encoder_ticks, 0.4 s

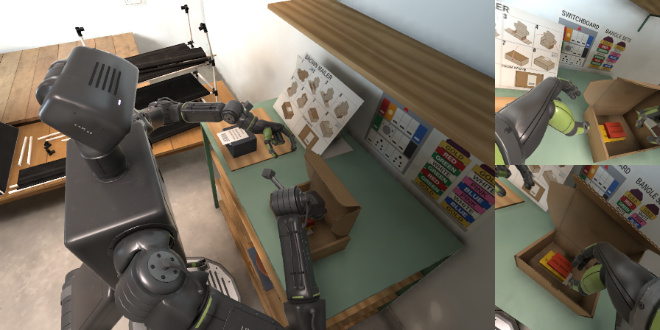R joints 53 38 -54 125 40 -89 60, 451 -92 910, 0 13 -99, 99 16 2, 24, tips 15 27 125, 23 66 126, 6 66 125, -10 40 66, -22 39 60. L joints 34 55 -37 115 61 -40 71, 509 132 949, 11 -82 -56, -99 -11 -2, 60, tips 15 -9 124, 23 -84 125, 7 -84 126, -10 -40 66, -21 -39 59. Torso joints 377. Base. Camera 131 -437 1611, 26 62 -74, 92 -40 -1
2647,2480,1436,3466,2506,1030,2727,24,15,27,125,23,66,126,6,66,125,-10,40,66,-22,39,60,2437,2672,1623,3362,2739,1598,2854,60,15,-9,124,23,-84,125,7,-84,126,-10,-40,66,-21,-39,59,377,0,0,2048

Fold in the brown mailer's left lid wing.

2672,2366,1327,3306,2412,1056,2679,24,15,27,125,23,66,126,6,67,125,-10,40,66,-21,39,60,2453,2575,1618,3130,3029,1748,2597,50,15,-14,124,23,-80,125,7,-80,126,-10,-40,66,-21,-39,60,376,0,0,2048
